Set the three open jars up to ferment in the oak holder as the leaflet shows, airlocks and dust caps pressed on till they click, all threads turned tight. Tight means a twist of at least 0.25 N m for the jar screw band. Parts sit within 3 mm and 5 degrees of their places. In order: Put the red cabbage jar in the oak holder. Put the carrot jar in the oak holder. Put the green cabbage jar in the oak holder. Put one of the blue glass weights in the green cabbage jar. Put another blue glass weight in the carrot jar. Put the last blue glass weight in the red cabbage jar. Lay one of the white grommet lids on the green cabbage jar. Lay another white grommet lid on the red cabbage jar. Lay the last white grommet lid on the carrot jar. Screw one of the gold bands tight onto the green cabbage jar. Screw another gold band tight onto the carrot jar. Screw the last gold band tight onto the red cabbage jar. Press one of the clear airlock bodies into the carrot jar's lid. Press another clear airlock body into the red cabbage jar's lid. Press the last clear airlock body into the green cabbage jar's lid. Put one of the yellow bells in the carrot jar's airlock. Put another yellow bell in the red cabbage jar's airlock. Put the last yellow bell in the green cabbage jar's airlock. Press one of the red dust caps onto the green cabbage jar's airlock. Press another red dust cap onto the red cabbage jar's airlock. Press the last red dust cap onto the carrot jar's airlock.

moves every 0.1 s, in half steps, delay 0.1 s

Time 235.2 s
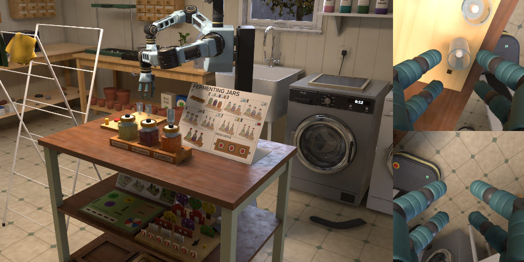C520 R428615871500600500467500594022t519481631i519519631m481519631r481481631e491539910 L433640766500600500527500596033t519525631i519476631m481475631r481525631e469577699

L507556496501500501500
L506564497
L504560499t500494500i500505500m500506500r500495500
L501548499t500488500i500511500m500512500r500489500
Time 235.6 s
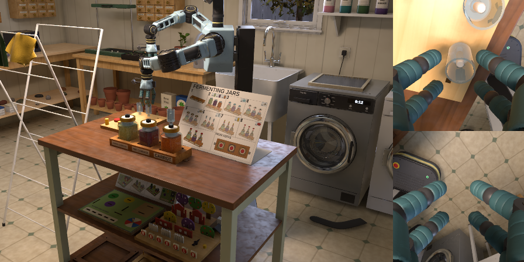C520 R428615871500600500467500594022t519481631i519519631m481519631r481481631e491539910 L434650766500600500527500596033t519524631i519476631m481475631r481525631e470580700

L503534500i500511500r500489500
L501518499t500494498i500510497m500510497r500490497
Lt500486494i500522490m500522490r500477490
Lt500479489i500531482m500532481r500468482
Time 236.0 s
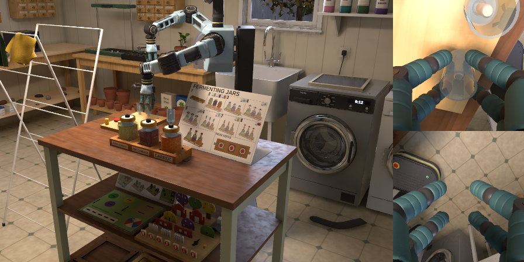C520 R428615871500600500467500594022t519481631i519519631m481519631r481481631e491539910 L434656766500600500527500596010t519514630i519487630m481486630r481515630e470583700

Lt500481490i500527484m500529483r500471483
Lt499484492i500525486m500526485r500473485
L501496499t499487494i500522488m500523487r500476487
L501486499t499488494i500521488
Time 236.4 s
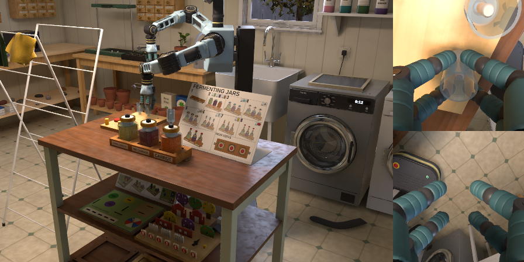C520 R428615871500600500467500594022t519481631i519519631m481519631r481481631e491539910 L434656766500600500527500596003t520509628i519490629m481489629r481513630e470583700

L501472499i500520489m500522488r500477488
L503458494t499489494r500478488
L506450483t499489495m500521489r500478489
L509444455500496500500i500519490e526468463
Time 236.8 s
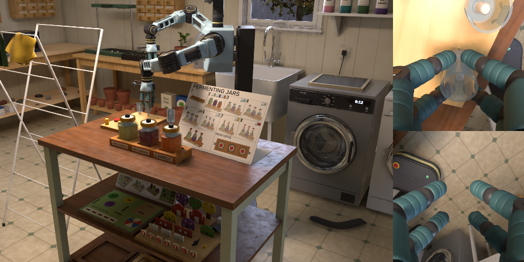C520 R428615871500600500467500594022t519481631i519519631m481519631r481481631e491539910 L434651765500600500527500596004t520510628i519490629m481489629r481513630e470582699

L513442425500490500500i500520489r500477488e546464447
L518442398499482499500
L521446384499476499500
L522450377499472499500
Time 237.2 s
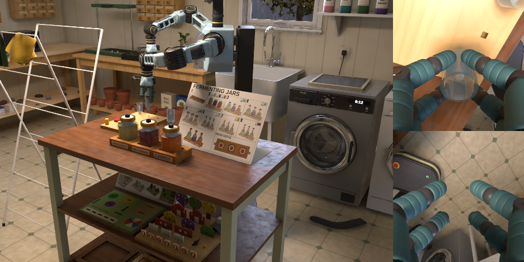C520 R428615871500600500467500594022t519481631i519519631m481519631r481481631e491539910 L436641752499600500520500598004t520510629i519490629m481489629r481513630e478576691

L522454374499470499500
L522456374499466499500
L521456376497464497500
L522458374497462497500
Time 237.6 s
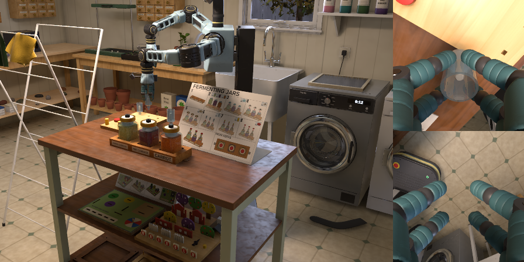C520 R428615870500600500467500594022t519481631i519519631m481519631r481481631e491539910 L439633730499600500501500600004t520510629i519490629m481489629r481513630e495571680

L522460374499462499500
L522460374497462500500
L522460374497462500500
L522462374496462499500
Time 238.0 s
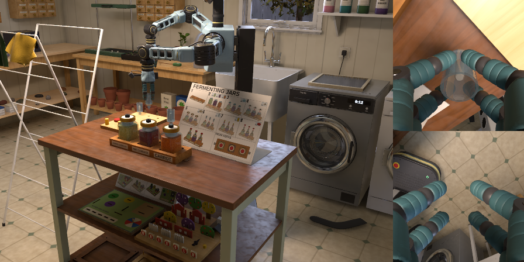C520 R428615870500600500467500594022t519481631i519519631m481519631r481481631e491539910 L443626707499600500478500598004t520510629i519490629m481489629r481513630e511568675

L524462373496464499500
L524464373497466500500e542498498
L522466371497468500500e535500499
L522470371497470500500e527504499
